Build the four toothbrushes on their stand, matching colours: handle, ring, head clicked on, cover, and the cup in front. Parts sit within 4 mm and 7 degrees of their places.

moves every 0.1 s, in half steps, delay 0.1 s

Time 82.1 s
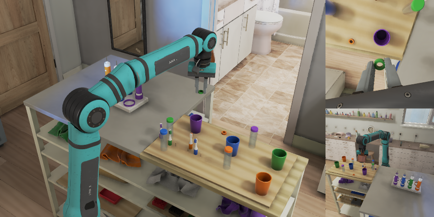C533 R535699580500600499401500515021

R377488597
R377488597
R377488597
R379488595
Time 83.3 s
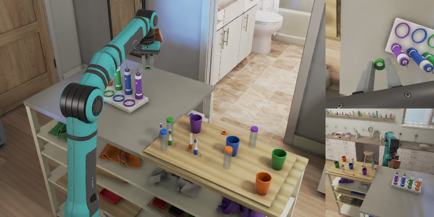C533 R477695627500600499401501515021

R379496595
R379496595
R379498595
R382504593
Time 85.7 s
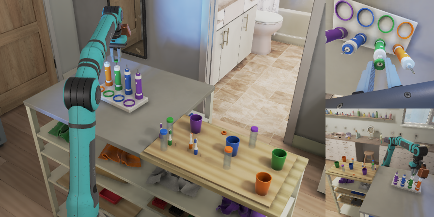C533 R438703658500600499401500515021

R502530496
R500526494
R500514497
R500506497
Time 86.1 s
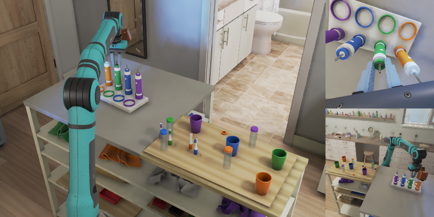C533 R438708658500600500401500515021

hold
R500498497
hold
hold
R500498497498500501512
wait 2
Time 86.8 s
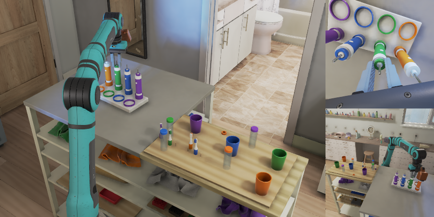C533 R438708658500600500401500515029

R502496496
R502494496
R502480496
R505460493
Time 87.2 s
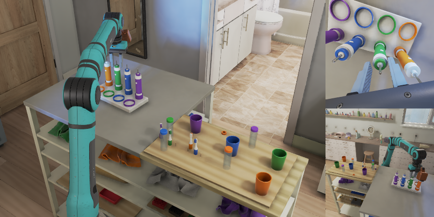C533 R438708658499600499401500515033

R520434483
R540416467
R570420447
R594438428
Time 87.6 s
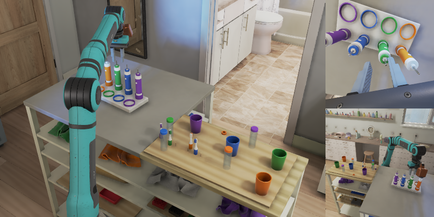C533 R442698655499600499401500515033

R611464417
R618486410502500499503
R621502408
R621512408
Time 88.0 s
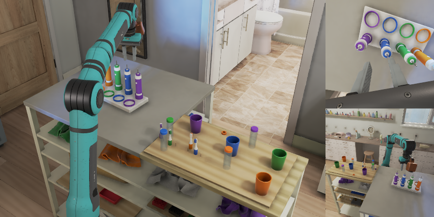C533 R459693643499600500401499515036

R621518408
R622524409
R620528409
R620532409
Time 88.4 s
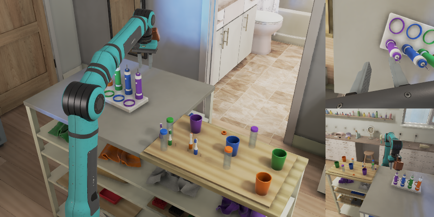C533 R478696629499600500401499515036

R618534410
R618536410
R618536410
R617538411
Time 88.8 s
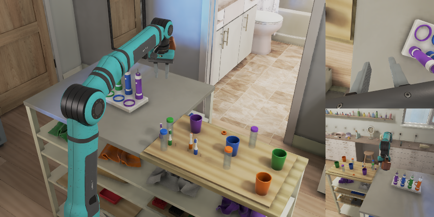C533 R497702615499600500401499515036

R617540411
R617540411
R617542411
R615542413
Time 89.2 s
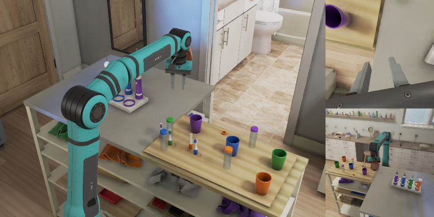C533 R516709601499600500401499515036

R615546413
R614546414
R612550413
R612552415
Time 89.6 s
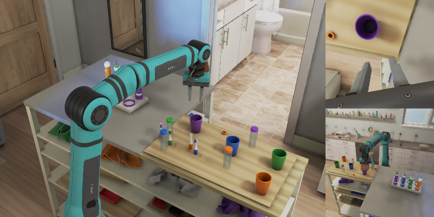C533 R535717587499600500401499515036

R609558415
R607564419
R600572423
R591576431
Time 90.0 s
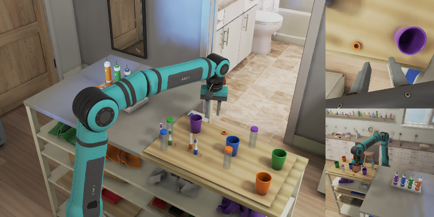C533 R553726574499600500401499515036

R566572448
R540560467
R518536484
hold
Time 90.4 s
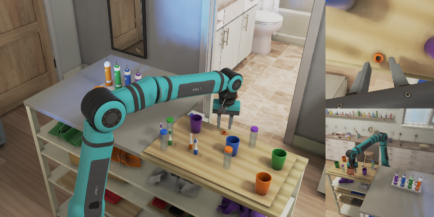C533 R563738566499600500401499515036

hold
hold
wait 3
R496498501
R494498502
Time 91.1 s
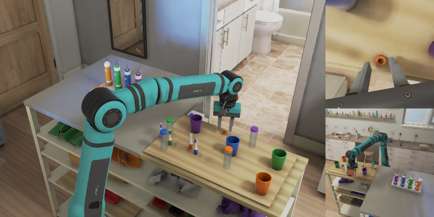C533 R564739565500600500401500515036

hold
hold
hold
R497512500
R496524498
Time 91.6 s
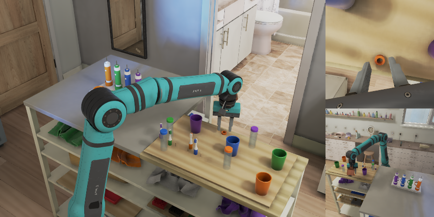C533 R564739566500600500401500515036

R496528498
R496518498
R497508500
hold
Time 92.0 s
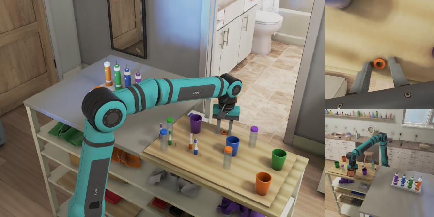C533 R563743566500600500401500515036

hold
R497498500502500499479
hold
hold
